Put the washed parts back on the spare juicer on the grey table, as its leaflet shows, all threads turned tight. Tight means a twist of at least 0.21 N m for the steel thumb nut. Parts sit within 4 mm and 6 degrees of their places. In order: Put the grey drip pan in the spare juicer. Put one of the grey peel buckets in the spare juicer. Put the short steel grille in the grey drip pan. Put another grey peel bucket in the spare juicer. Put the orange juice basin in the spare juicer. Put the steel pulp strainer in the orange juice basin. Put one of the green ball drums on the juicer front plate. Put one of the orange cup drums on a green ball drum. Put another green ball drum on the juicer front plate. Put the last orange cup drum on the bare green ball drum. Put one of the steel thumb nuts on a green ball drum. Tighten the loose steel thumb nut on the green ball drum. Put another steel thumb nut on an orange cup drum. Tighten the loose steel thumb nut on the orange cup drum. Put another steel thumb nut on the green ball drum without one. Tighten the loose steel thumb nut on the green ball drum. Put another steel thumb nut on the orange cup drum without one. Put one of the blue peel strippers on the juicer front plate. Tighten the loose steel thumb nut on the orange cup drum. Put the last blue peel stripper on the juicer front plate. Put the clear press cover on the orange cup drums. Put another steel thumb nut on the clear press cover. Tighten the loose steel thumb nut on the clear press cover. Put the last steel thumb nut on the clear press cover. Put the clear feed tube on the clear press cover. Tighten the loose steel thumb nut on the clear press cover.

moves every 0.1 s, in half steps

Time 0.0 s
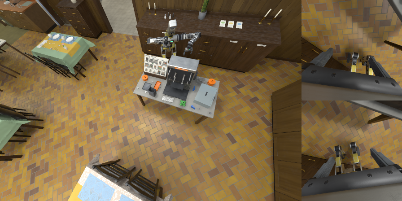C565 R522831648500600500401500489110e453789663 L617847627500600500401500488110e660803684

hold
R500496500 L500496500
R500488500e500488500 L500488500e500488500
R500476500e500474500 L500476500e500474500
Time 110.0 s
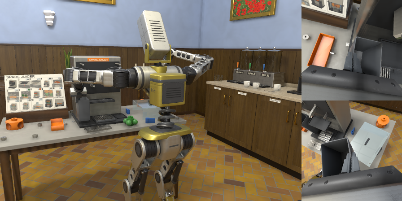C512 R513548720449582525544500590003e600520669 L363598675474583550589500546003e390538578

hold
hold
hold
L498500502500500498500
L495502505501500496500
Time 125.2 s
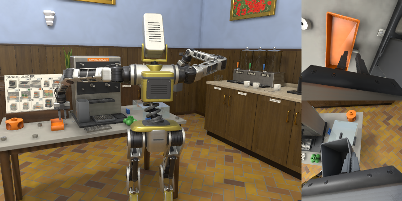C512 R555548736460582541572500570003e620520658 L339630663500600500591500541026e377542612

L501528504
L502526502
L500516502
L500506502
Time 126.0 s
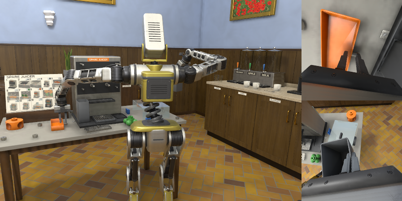C512 R555548736460582541572500570003e620520658 L339635664500600501591500541020e378545615

hold
hold
hold
hold
R483504493 L500490500
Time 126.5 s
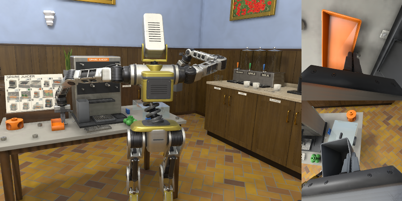C512 R555548736460582541572500570003e620520658 L339635664500600500591500541002e378545615

R460510484500502500500 L500476500
R433518472500506500500 L500452498
R414524463498508500500 L503430492500502500500
R405526460498506500500 L512422475500512500500
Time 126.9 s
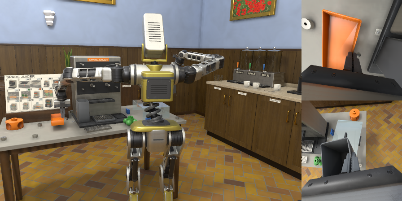C512 R539553729463583542575500566003e617518661 L339623663500600501592500539002e377540609

R401528459498506502500e459476534 L525424455498524500500
R399528459500506502500e450470537 L538434435498536500500
R401526459500508500500 L547442418500544500500
R401528457498508500500 L550446410500548498500e521520384
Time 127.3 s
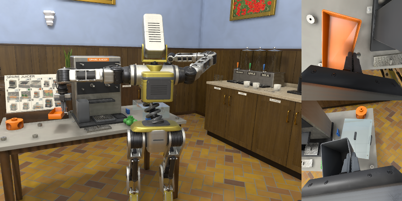C512 R517559720466583544579499562003e606512670 L348608647499600501599501512002e377539586

R401528459498508502500 L552446409498548498500e530530391
R402532463498506502500 L552448411498548498500e537528402
R403538470500508502500 L552448411498548500500e544524407
R406548480500508502500 L552446419498550500500e544518422
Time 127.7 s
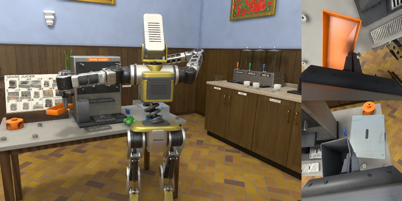C512 R495568713468583546582500557003e586508680 L359597628499600501597501476002e385545563

R410558491498508500500 L552448435498550498500e540514437
R413564499498510500500 L556450478498550498500e516500476
R413566501500510502500 L559452525498552498500e491478509
R415564502500508502500 L560454561498556498500e467470546
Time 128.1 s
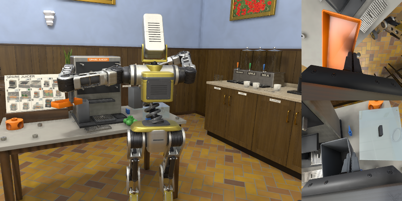C512 R475582712471583548586501551003e563513687 L371586627500600500581500441002e389545556

R419560504500508500500 L563454580498556498500
R428552510500506500500 L567456583500556500500
R439540515500504502500 L571456577502558500500
R449530519e444526496 L583456565500564498500
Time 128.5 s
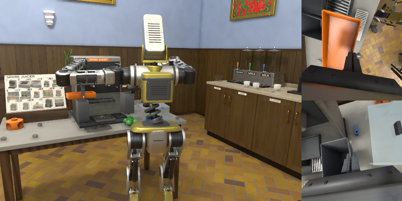C512 R460593714473583549588501547003e545522688 L387576644500600500547500412002e380540573

R452526521500500500500 L591458552500570498500
R454524522 L597462543500572498500
R459522520 L599462539500572498500
R469516518 L601462539500572498500
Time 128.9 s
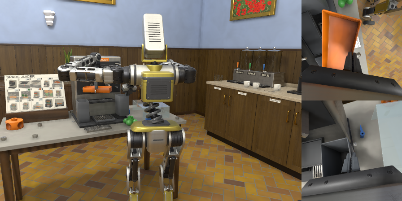C512 R450598718473583548588500548003e534528685 L408567654500600499493499400002e376535591

R480510513 L596464536500568500500e500466593
R491504507 L575470529502554500500e506464572
L550480519502536498500
L523490507500518498500
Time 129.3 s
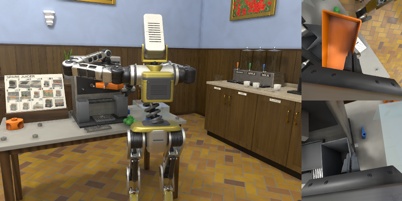C512 R448599719473583549588501548003e531531685 L423562659500600499458499409002e377529607

L506496503
hold
hold
R499500504 L500500500
R497502508498500502500
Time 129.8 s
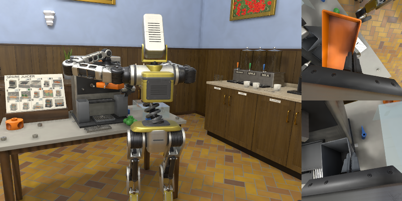C512 R448599720473583549588500548003e531531685 L423562659500600499458499409002e377528608

R494506511493502503500
R494506513493502505500
R492506515493500505500
R494506515493500505500
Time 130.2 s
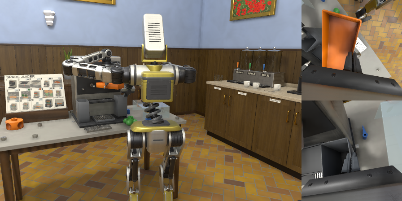C512 R446600723471585545588505547003e530534685 L423562659500600499458499409002e377528608

R496506512495500503500
R497506506496500501500
R498506502498500502500
R502506502
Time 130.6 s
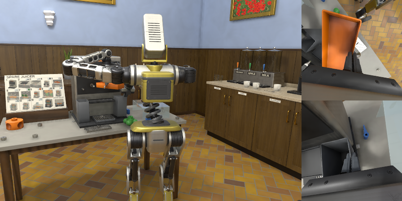C512 R446602724470586542588508547003e530536684 L423562659500600499458499409002e377528608

R508504503
R510500503
R507500505
R505500505500500498500
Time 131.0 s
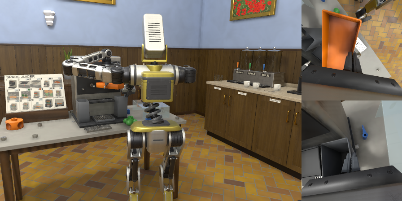C512 R447603725470585542588508547003e531536685 L423562659500600499458499409002e377528608

R502500500501500496500
R500498498503500494500
R496498497503500492500
R494498497503500492500
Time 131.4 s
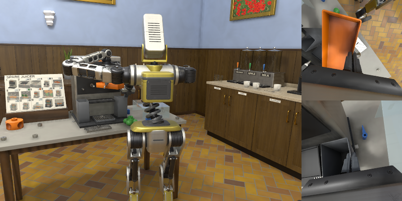C512 R447603725472586543588505546003e529536684 L423562659500600499458499409002e377528608

R494500497505500493500
R494500499
R495498505503498496500
R495498509
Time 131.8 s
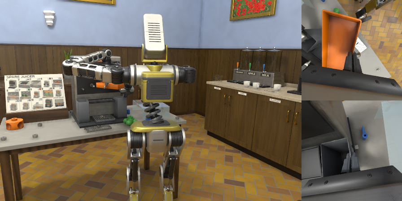C512 R445603725475586545588501547003e526537683 L423562659500600499458499409002e377528608

R497500510
R497500506502500500500
R499500504506500501500
R500502500e498492500
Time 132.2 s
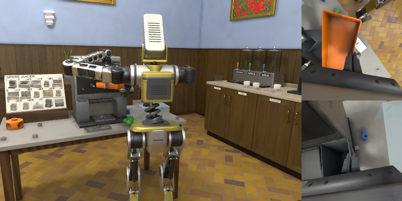C512 R445603726475586545588501547003e525537682 L423562659500600499458499409002e377528608

R502504498508500503500e504488503
R504506499508500503500
R502504500508500503500
R502504500
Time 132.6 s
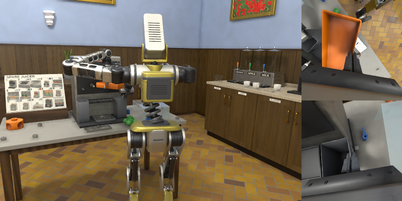C512 R445603725474584548588501547003e527535683 L423562659500600499458499409002e377528608

hold
hold
R501504504502500500513
hold
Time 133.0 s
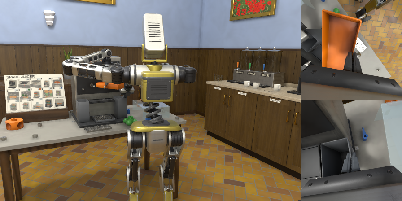C512 R445603724473583548588501547003e527535683 L423562659500600499458499409002e377528608

hold
hold
R498498498
R501494496
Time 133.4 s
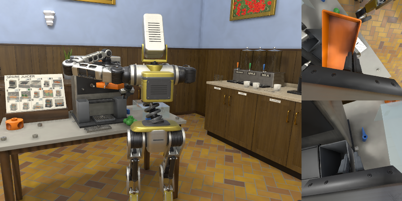C512 R445604725473583549588501547016e527535683 L423562659500600499458499409002e377528608

R503486490
R506476485
R509470477
R512466473
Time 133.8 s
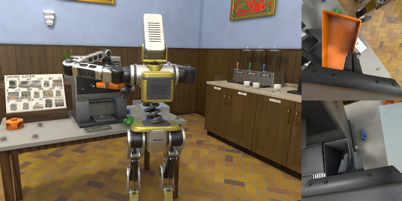C512 R447599722473583549588501547016e529531684 L423562659500600499458499409002e377528608

R514462472
R517456466
R520456461e522458501
R517464466e518462499
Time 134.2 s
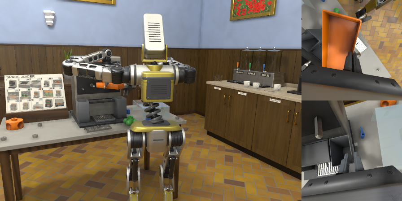C512 R450590714473583549588501547016e534523685 L423562659500600499458499409002e377528608

R513474478
R506486489
hold
hold
